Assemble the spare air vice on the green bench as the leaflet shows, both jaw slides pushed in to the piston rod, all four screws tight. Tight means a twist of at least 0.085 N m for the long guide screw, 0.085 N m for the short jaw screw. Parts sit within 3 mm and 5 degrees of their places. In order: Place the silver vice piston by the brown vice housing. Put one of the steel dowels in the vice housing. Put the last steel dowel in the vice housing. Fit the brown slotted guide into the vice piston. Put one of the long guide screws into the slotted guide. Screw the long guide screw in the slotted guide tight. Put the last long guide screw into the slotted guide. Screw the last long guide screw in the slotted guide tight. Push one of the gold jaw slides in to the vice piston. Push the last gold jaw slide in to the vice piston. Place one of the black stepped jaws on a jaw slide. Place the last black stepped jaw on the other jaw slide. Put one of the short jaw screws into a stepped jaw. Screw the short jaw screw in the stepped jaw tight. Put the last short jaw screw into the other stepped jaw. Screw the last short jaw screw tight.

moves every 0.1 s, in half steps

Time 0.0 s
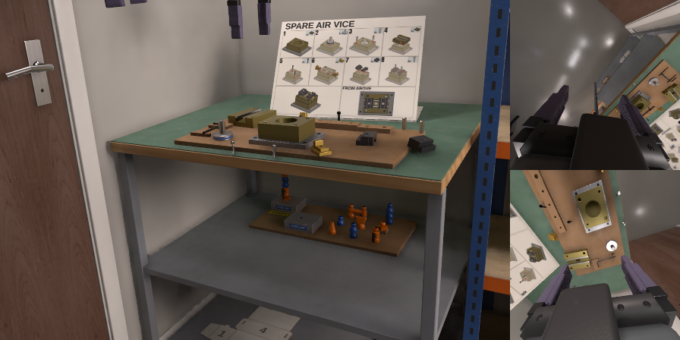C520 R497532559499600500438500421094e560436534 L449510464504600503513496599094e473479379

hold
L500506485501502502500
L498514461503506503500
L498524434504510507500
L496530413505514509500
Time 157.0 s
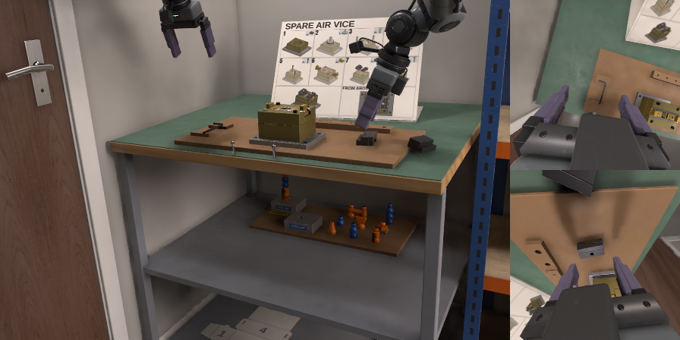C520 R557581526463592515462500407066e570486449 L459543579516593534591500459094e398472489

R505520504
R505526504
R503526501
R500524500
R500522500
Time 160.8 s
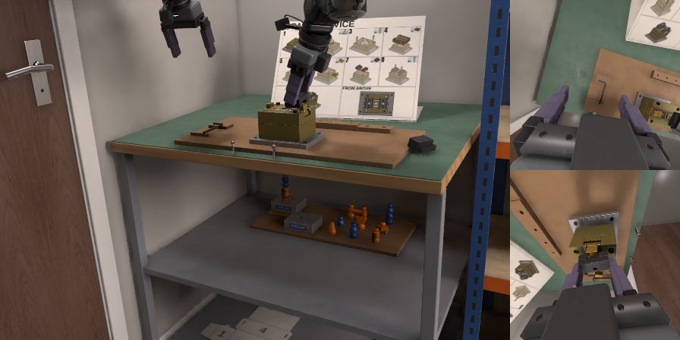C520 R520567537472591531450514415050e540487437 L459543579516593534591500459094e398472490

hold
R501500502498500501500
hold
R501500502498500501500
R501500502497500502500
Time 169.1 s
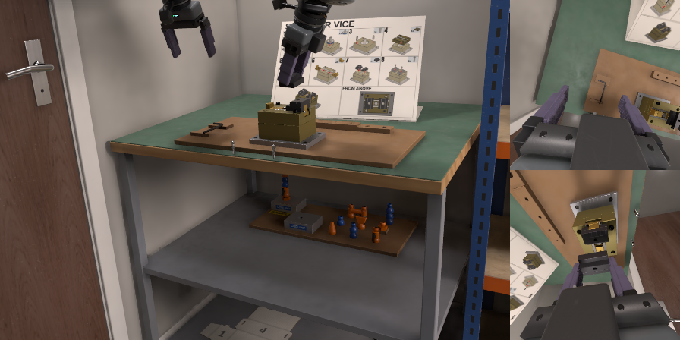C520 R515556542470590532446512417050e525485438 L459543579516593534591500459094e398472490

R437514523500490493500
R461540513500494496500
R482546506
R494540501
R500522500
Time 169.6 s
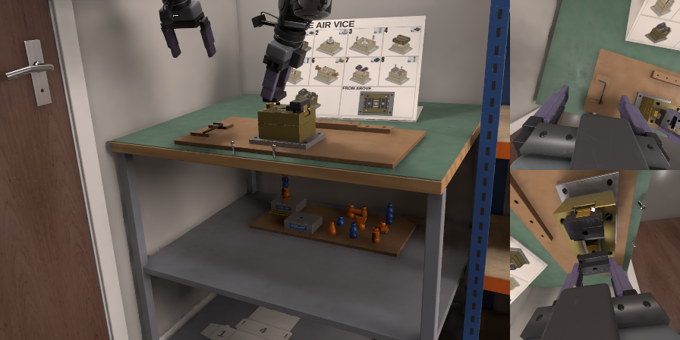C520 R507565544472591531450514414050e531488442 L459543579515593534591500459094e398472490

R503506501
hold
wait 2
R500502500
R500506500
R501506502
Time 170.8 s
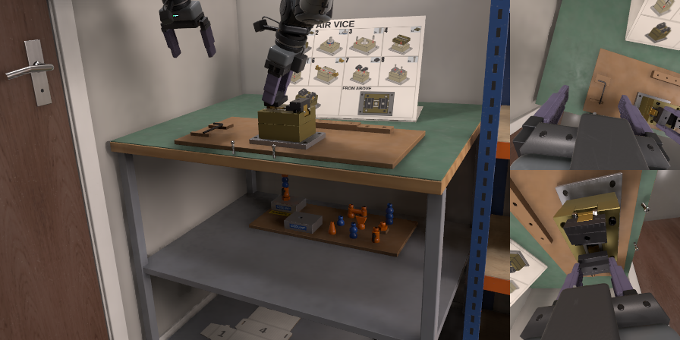C520 R508567545472591531450514415050e531488443 L459543579516593534591500459094e398472489

R501500502497500502500
R498500501497500502500
hold
R500500500498500501500
R502500499497500502500
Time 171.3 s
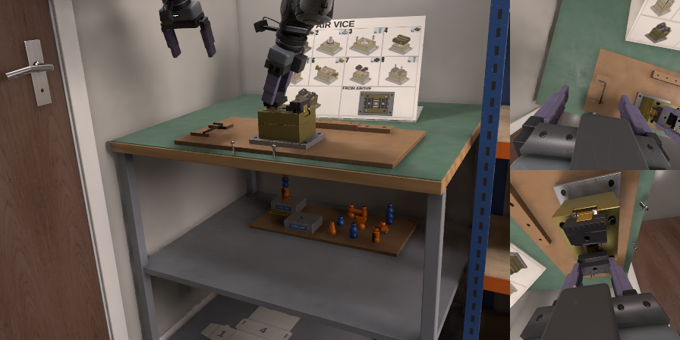C520 R508568545470591529450511414050e529488445 L459543579516593534591500459094e398472489

R501500502497500502500
R500500500495500503500
R500500500495500503500
R500502500495500503500
R500502500495500503500
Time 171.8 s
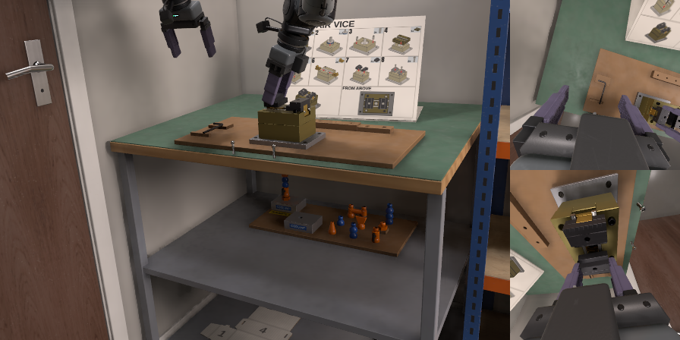C520 R508568545468592524449505414050e527489448 L459543579516593534591500459094e398472489

R501500502495500503500
R500500500495500503500e498502513
R498502501497500502500
R498502501497500502500
R497504502
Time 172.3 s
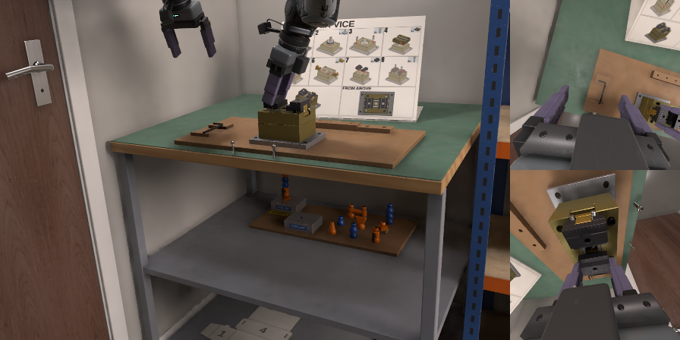C520 R508569545466592521449500414050e526489451 L459543579516593534591500459094e398472490

R498506501
R500504500
hold
hold
R500500500500500500516
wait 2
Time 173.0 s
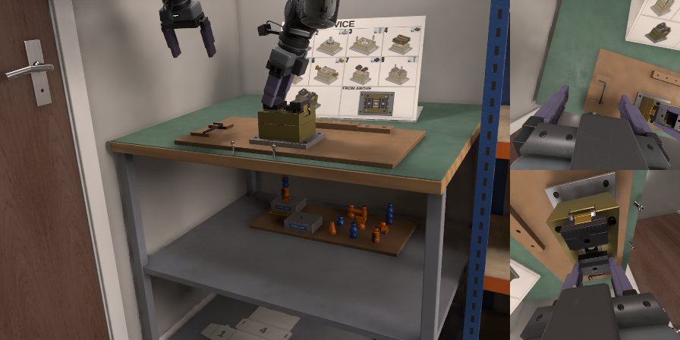C520 R507570546466592520449500414050e526489451 L459543579516593534591500459094e398472490

hold
hold
hold
R500494500
R500480500
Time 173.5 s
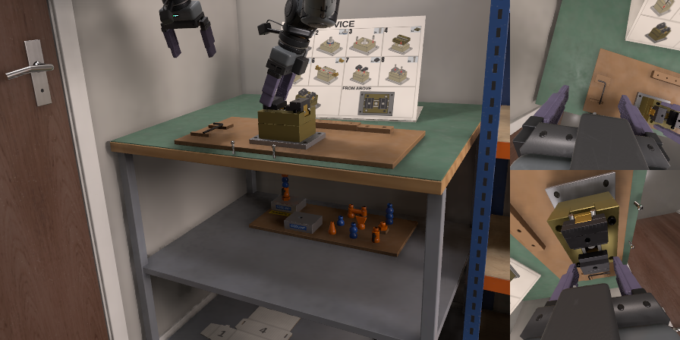C520 R507569546466592520449500414066e526489451 L459543579516593534591500459094e398472489

R500470500
R500472500
R500480500
hold
R500498500
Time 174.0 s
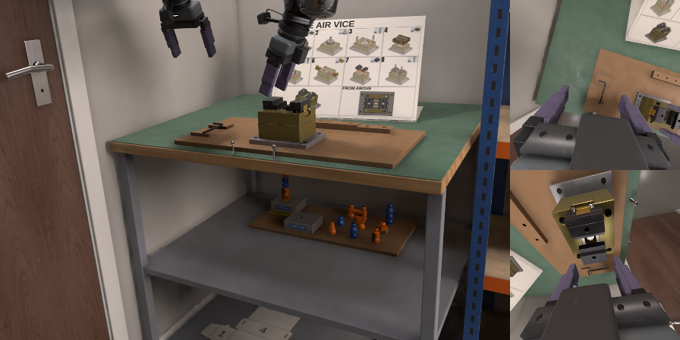C520 R507563546466592520449500414066e523488450 L459543579516593534591500459094e398472489

hold
hold
R499492491503486494460
R499486478506468487500
R498494462509446476500
R496504449512426470500e611508484
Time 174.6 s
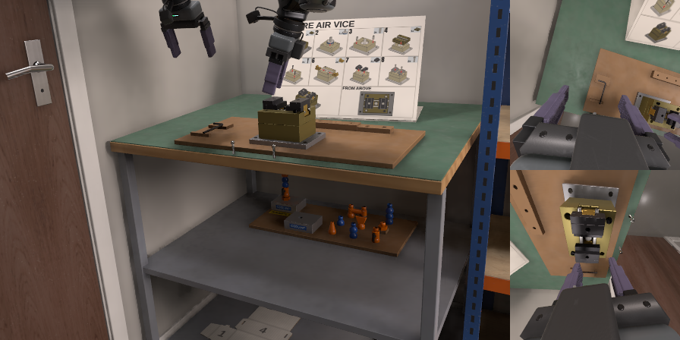C520 R507562540473595516479510403043e531489446 L459543579515593534591500459094e398472489

R498510441511416468500
R498512441508414470500
R493512441503414473500
R494516443499416475500
R498526445498418476500e560496546
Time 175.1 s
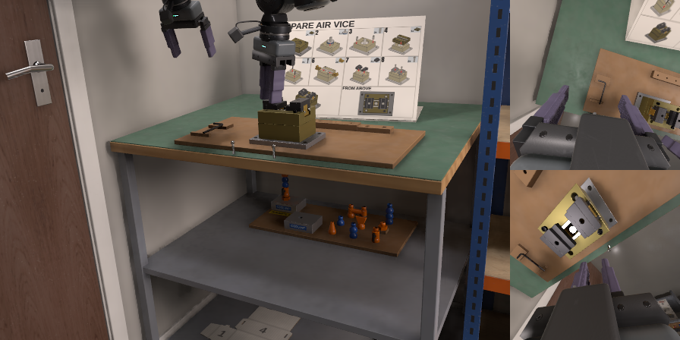C520 R506566523491599505559510420026e558489449 L459543579516593534591500459094e398472490

R498540450495424480500e547498553
R498554464495446487500e529500553
R496564477496468493500
R499560491498486497500
R501546497
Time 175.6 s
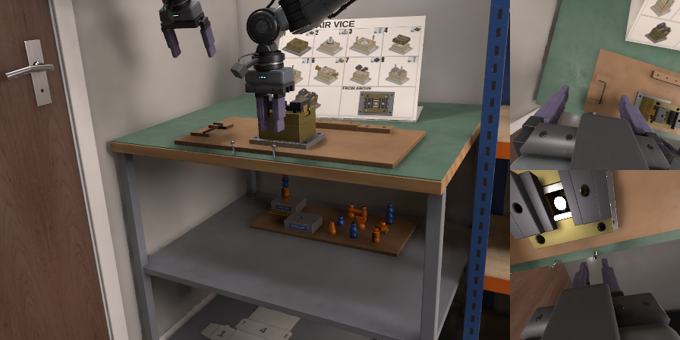C520 R506581516500600501584500446026e567488463 L459543579515593534591500459094e398472490

R500526500
hold
R499500503500500500500
hold
R500502500
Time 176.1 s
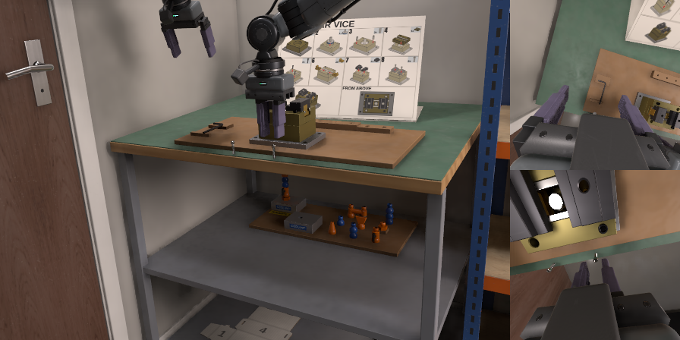C520 R505583516500600500584500446026e566489464 L459543579516593534591500459094e398472489

R503512501
R504524502
R502528503
R501524502
R500514500
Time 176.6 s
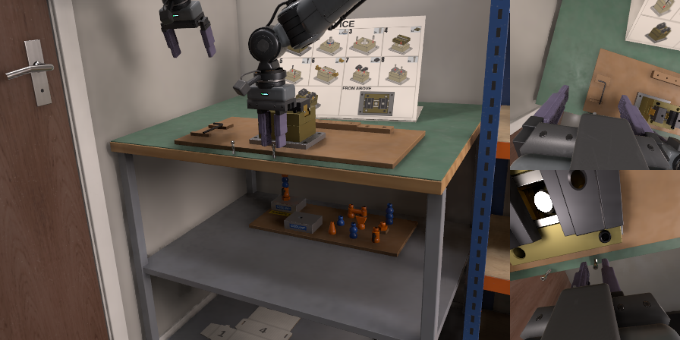C520 R506589517500600500584500446026e565489467 L459543579515593534591500459094e398472489

R500504500
hold
hold
R500500500500500500474
hold
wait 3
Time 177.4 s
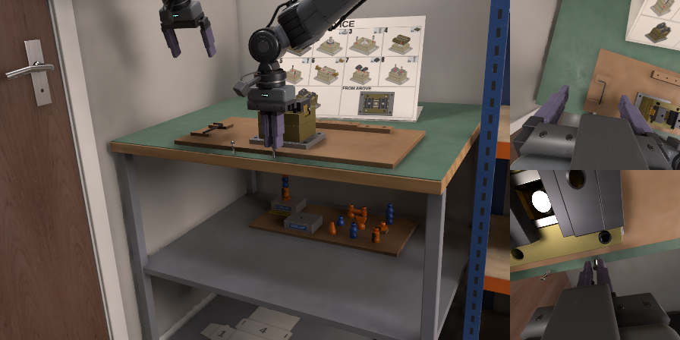C520 R506589517500600500584500446009e565489467 L459543579516593534591500459094e398472489

hold
R500496500
R500474500
R499450498
R499434498e505496474
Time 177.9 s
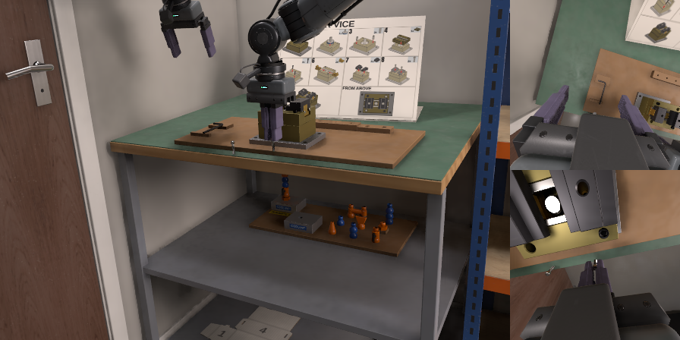C520 R506583517500600501584501446009e566489464 L459543579516593534591500459094e398472489

R500424500498498501500e497498467
R500418500498492501500
R502420499499482498500
R500434500499456498500
R500454500499428498500
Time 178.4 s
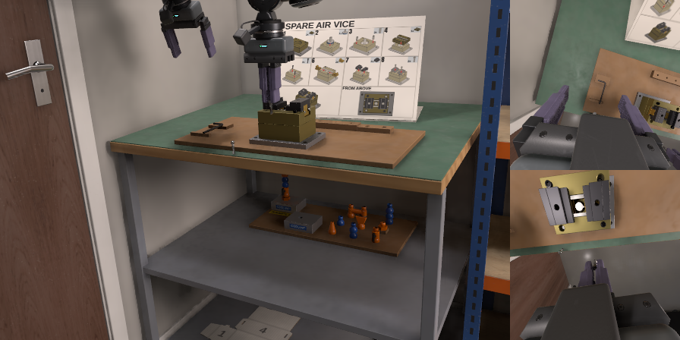C520 R506562517499600500592501462009e561489454 L459543579516593534591500459094e398472489

R501472502499412498500
R500486500500406500500
R500496500500402500500
R500500500499402498500e498504520
R500502500499402498500e492502502
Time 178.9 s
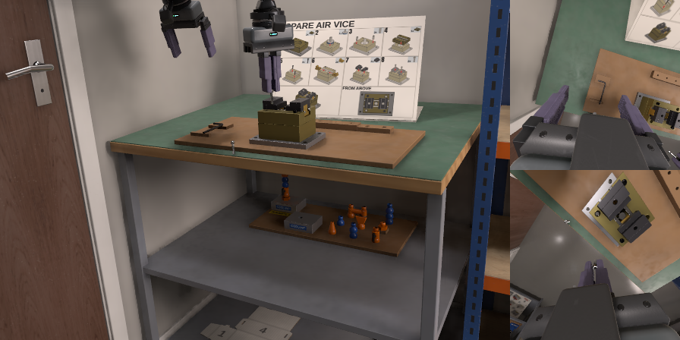C520 R506558517500600501587499549009e559490458 L459543580516593534591500459094e398472490

R498502497498402501500e495502499
R501500502500402500500e502500511
R504498507500402500500
R505498509500402500500
R506500510500402500500
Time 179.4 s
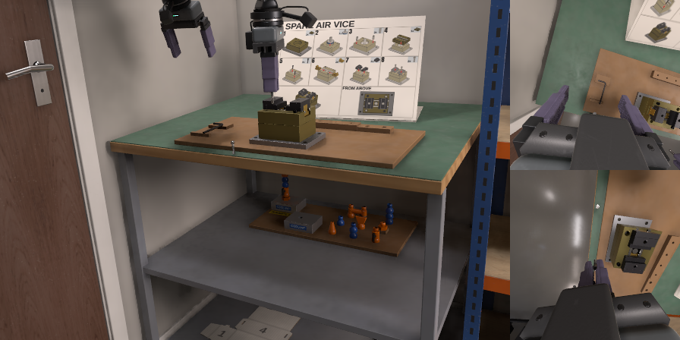C520 R506558517500600500522500598009e560490463 L459543579516593534591500459094e398472489

R510500513500402500500
R513500514500402500500
R515498517500404500500e547478572
R515496521500406500500e557462597
R516496523500404500500e566440621
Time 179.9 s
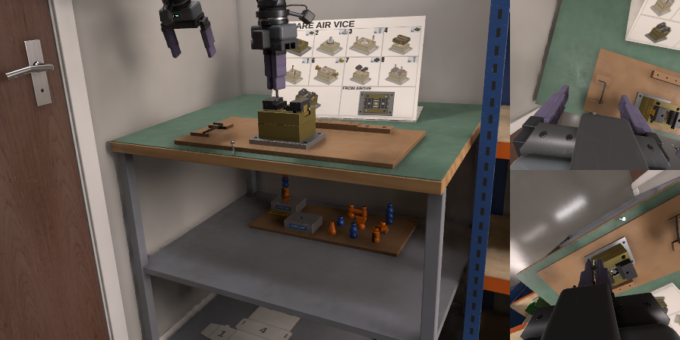C520 R509558522500600501428499569009e573484484 L459543579515593534591500459094e398472489

R518498522497402499500e560424630
R519498521497402499500e541426610
R519498521498402501500e526444573
R517498520498402501500
R515496521498402501500
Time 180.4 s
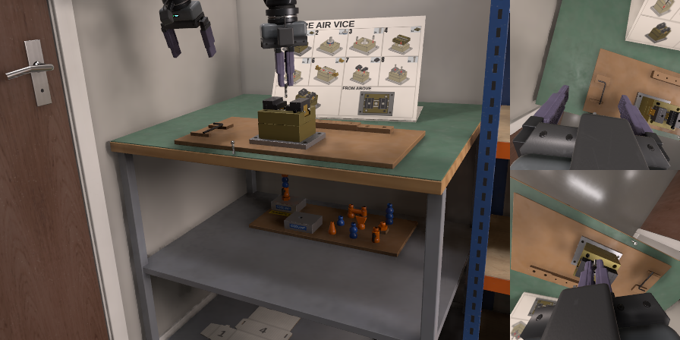C520 R514558527501600500400501492009e583468509 L459543579516593534591500459094e398472489

R516496523500400500500
R518498522500400500500
R517498520500404500500e510466529
R515498521500406500500e507470524
R514500520498410501500
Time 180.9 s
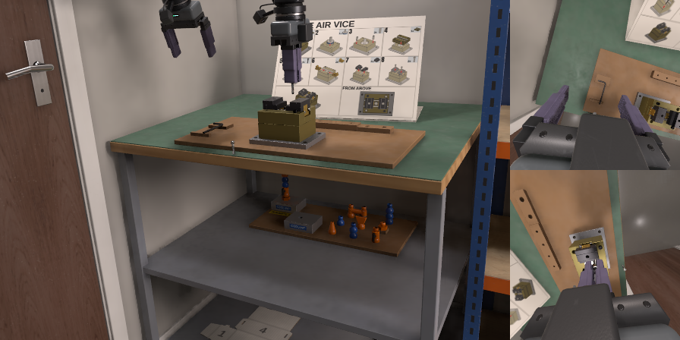C520 R519557534501600501455501411009e586458518 L459543579516593534591500459094e398472489

R513502518498418501500
R511508515500436500500
R508514509500454500500
R505512504500476500500
R501504502500492500500
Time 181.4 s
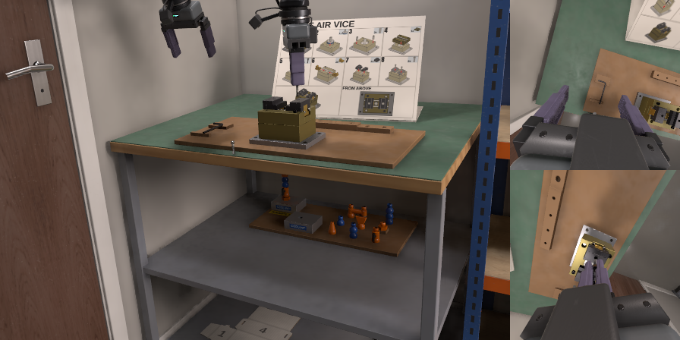C520 R522559537500600500506500400009e585453523 L459543579516593534591500459094e398472490

R500500500
hold
hold
R499504498
R499510498
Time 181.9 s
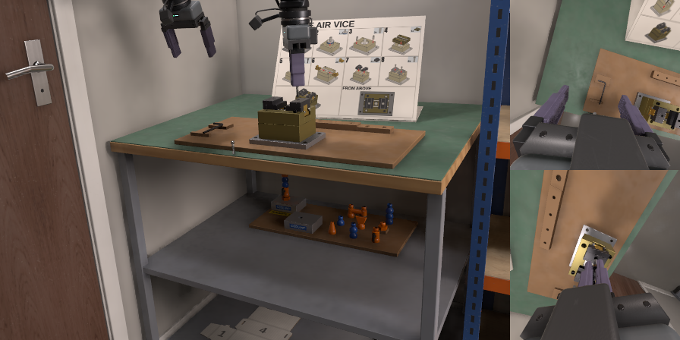C520 R522560537500600500507500400009e585453523 L459543579516593534591500459094e398472490

R499512498
R500510500
R500510500
R500510500
R500512500
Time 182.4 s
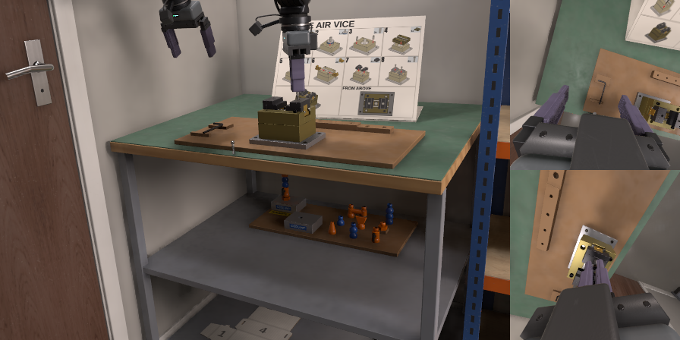C520 R522563537500600500507500400009e584454523 L459543579516593534591500459094e398472490

R500512500
R500510500
R499510498
R499512498
R500510500
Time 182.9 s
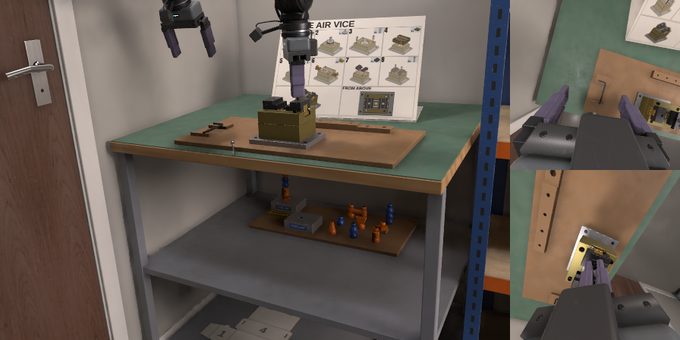C520 R522566537501600500507500400009e583456522 L459543579516593534591500459094e398472490

R501506502
hold
hold
R497502499501546502500
R497502499501592502500
R499502498500608500500
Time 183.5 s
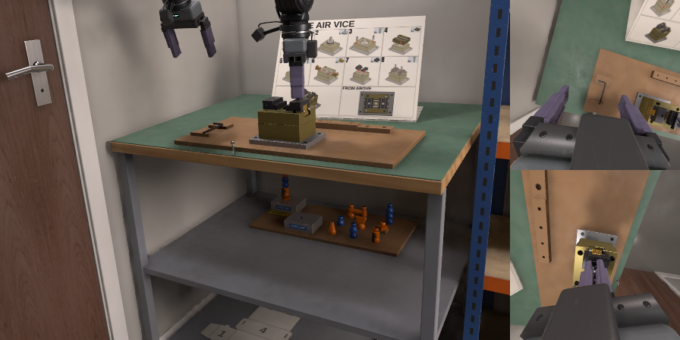C520 R522566537500600501473501404009e584459518 L459543579516593534591500459094e398472490

R499502498500608500500
R500502500500610500500
R500502500500610500500
R500502500500610500500
R500502500500610500500
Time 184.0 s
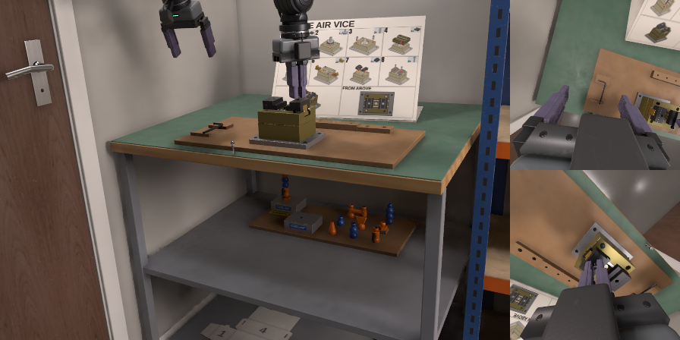C520 R521566537500600500403500474009e584469506 L459543579516593534591500459094e398472489

R502502499502608499500
R502502499502608499500
R502502499500610500500
R502502499500610500500
R502502499500610500500
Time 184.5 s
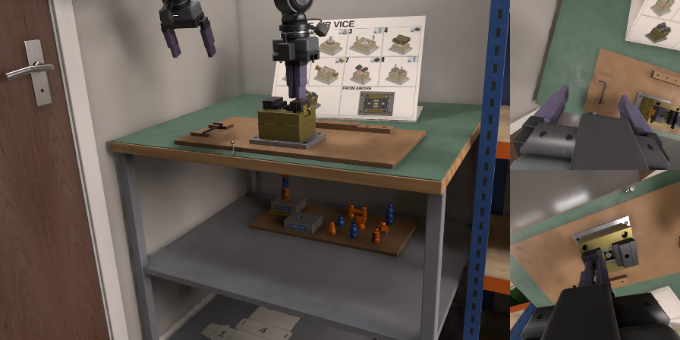C520 R521566537500600500422500562009e580478493 L459543579516593534591500459094e398472489

R502502499500608500500
R502502499500608500500
R502502499500608500500
R501502497500608500500
R501500497500608500500
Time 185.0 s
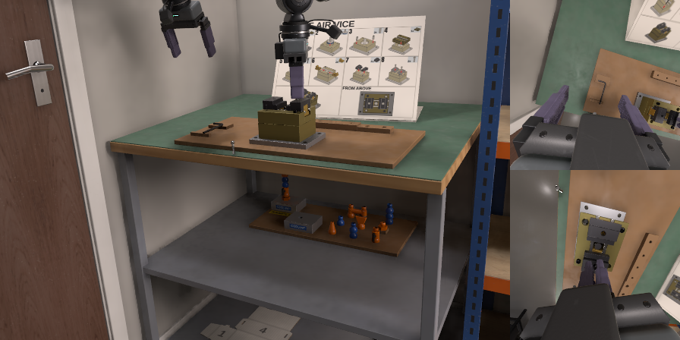C520 R521566537500600500524500597009e572485480 L459543579516593534591500459094e398472489

R499500498500610500500
R499502498500610500500
R497500499500608500500
R497500499500608500500
R497502499500608500500
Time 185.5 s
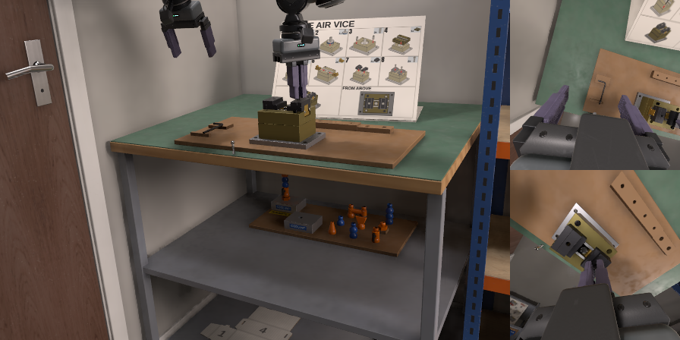C520 R522566537501600500592499538009e560490465 L459543579516593534591500459094e398472489

R496502498499608503500
R496500498501608502500
R496500498500608500500
R496500498500608500500
R495502499501608502500
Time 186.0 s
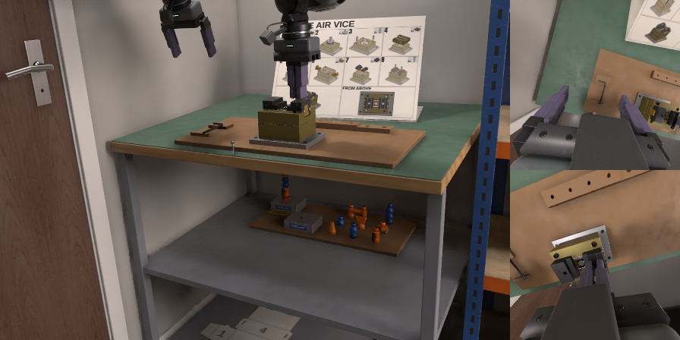C520 R522566537501600500573500432009e552491456 L459543580516593534591500459094e398472489

R495500499501608502500
R495500499501610502500
R495500499500608500500
R496500500500608500500
R494500501501608502500e480500498
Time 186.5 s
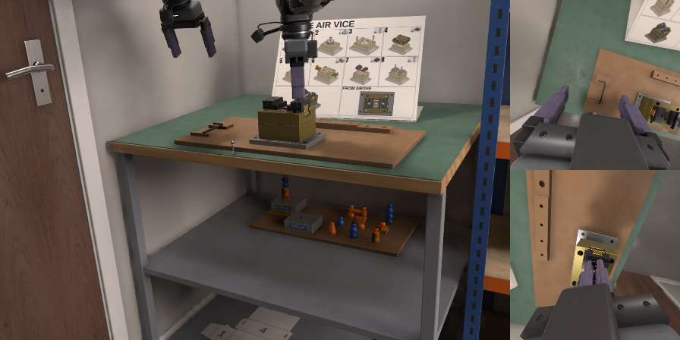C520 R522566537501600500479500402009e546491452 L459543579516593534591500459094e398472489

R494500501501602502500
R496500500501562502500
R496500500500522500500
hold
hold
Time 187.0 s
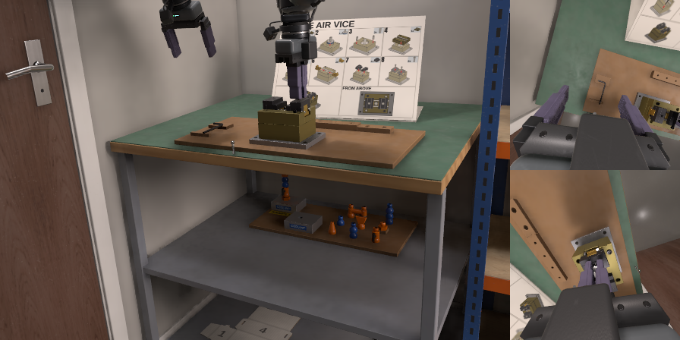C520 R522566537501600500435501424009e543491452 L459543579516593534591500459094e398472490

R496500500501498502510
R496500500500498500507
R496500500500498500500
hold
hold
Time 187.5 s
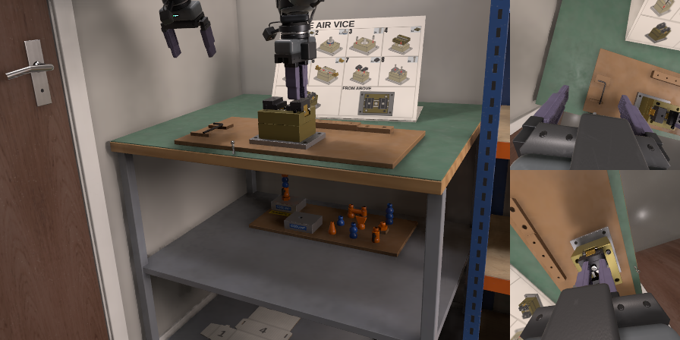C520 R521567536500600500435500424016e543491452 L459543579515593534591500459094e398472490

hold
R501500502500492500500
R501500502500454500500
R501500502500412500500
R501500502500394500500
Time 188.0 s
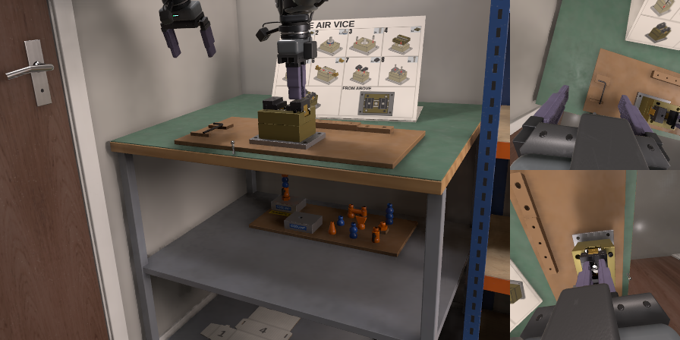C520 R521567537500600500465501406016e545491452 L459543579516593534591500459094e398472490

R499500498500392500500
R499500498498392501500
R500500500498392501500
R501500502498392501500
R500500500500392500500e522502522
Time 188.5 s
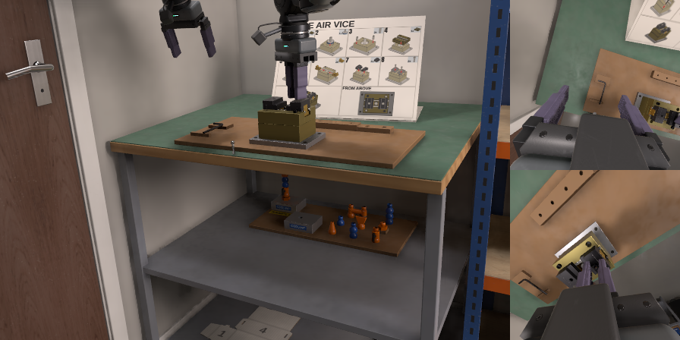C520 R521567537501600500563500422016e550491455 L459543579516593534591500459094e398472490

R500500500501392502500
R500500500498392501500
R499500498498392501500e523498535
R498500501498392501500
R503500501500392500500
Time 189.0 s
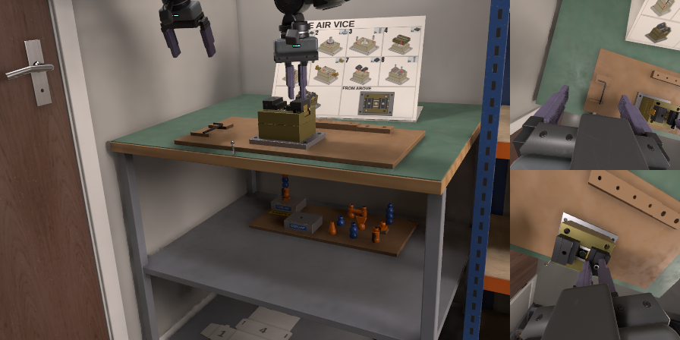C520 R521567537500600500599500515016e558490463 L459543579516593534591500459094e398472489

R500500500500394500500
R500500500497394499500
R500500500497392499500
R500500500498392501500
R502500499500392500500
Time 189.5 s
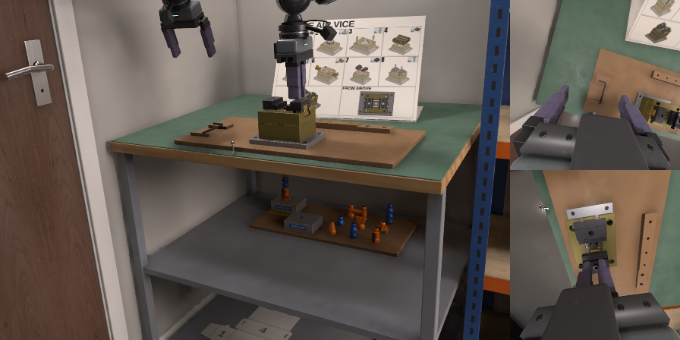C520 R521566537501600500537500593016e569487477 L459543579516593534591500459094e398472490

R501500502500392500500
R500500500498392501500
R500500500498392501500
R500500500500392500500
R500500500500392500500
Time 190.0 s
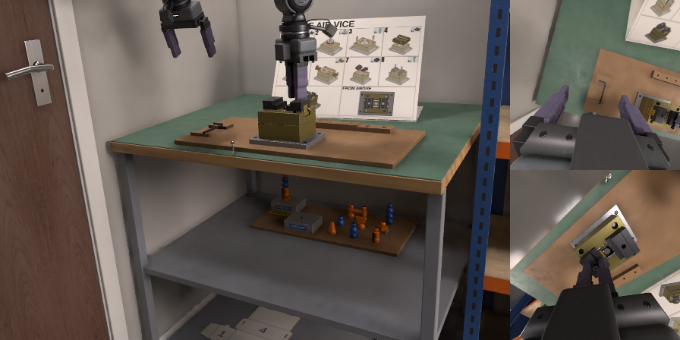C520 R521567537501600501439500579016e579479491 L459543579516593534591500459094e398472490

R500500500498392501500
R499500503498392501500
R499500503500392500500
R500498500500392500500
R499498498500392500500
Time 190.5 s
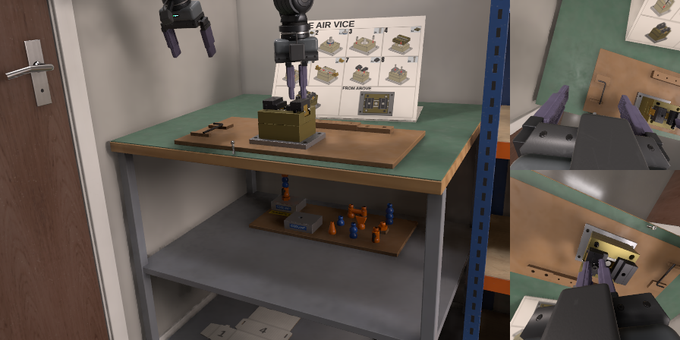C520 R521567537501600500400501499016e584471504 L459543579516593534591500459094e398472490

R498500501500392500500
R500500500498392501500
R500500500498392501500
R500500500500392500500
R500500500500392500500
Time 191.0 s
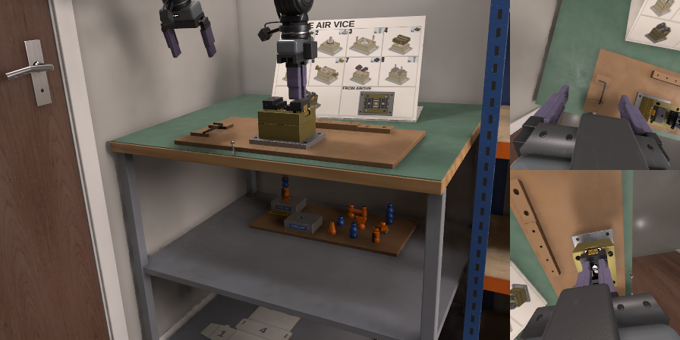C520 R521567537500600500450500413016e584461517 L459543579516593534591500459094e398472490

R500498500500398500500
R500498500500436500500
R500500500
hold
hold
R500500500500500500484
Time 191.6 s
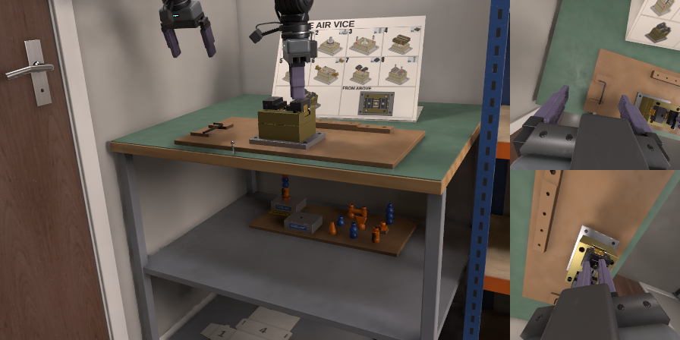C520 R521567537500600501507501400016e583456522 L459543579516593534591500459094e398472490

hold
hold
hold
hold
hold
R500500500500508500500
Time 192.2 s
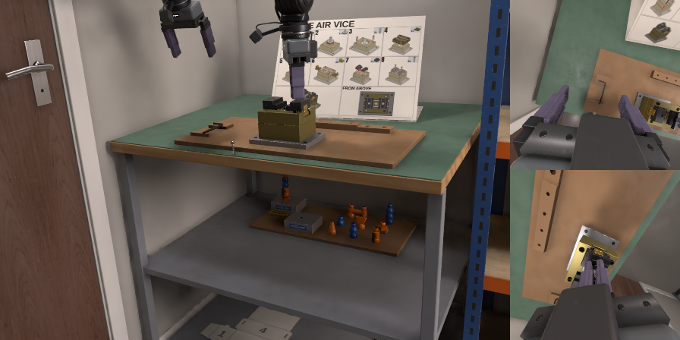C520 R521567537500600501507501400009e583456522 L459543579516593534591500459094e398472490

R500500500500546500500
R500500500500588500500
R500500500500606500500
R499500498500608500500
R499500498500608500500
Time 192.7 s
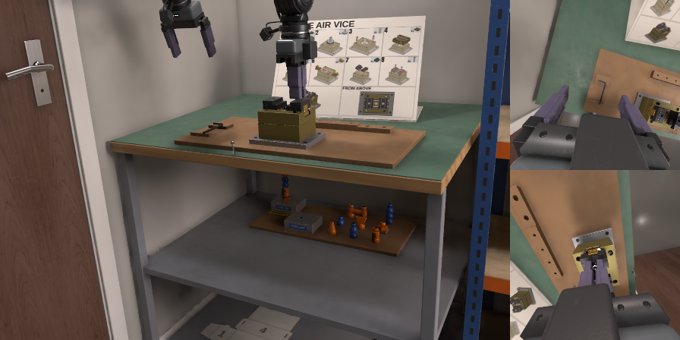C520 R521567537501600501436501423009e584463514 L459543579516593534591500459094e398472489

R499500498501608502500
R499500498501608502500
R499500498500608500500
R497500499498610501500
R497500499500610500500
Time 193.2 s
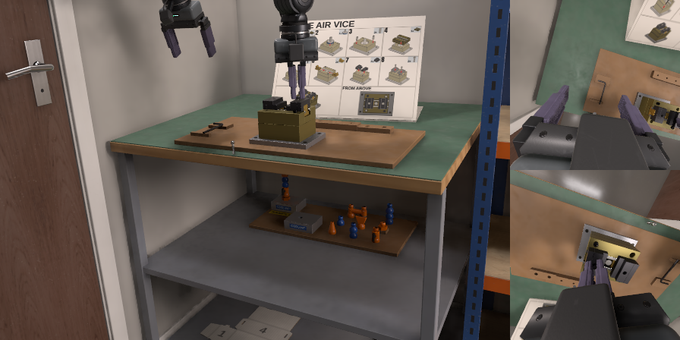C520 R522567537501600500401501515009e583473501 L459543579516593534591500459094e398472489

R497500499500608500500
R497500499501608502500
R499500498501608502500
R499500498500608500500
R497500499500610500500
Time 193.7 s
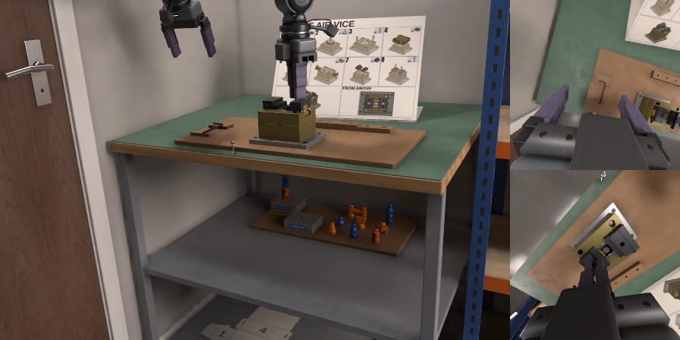C520 R522567537501600500463500593009e578481488 L459543579516593534591500459094e398472489

R497500499500608500500
R497500499501608502500
R497500499501608502500
R497500499500610500500
R496500500498610501500
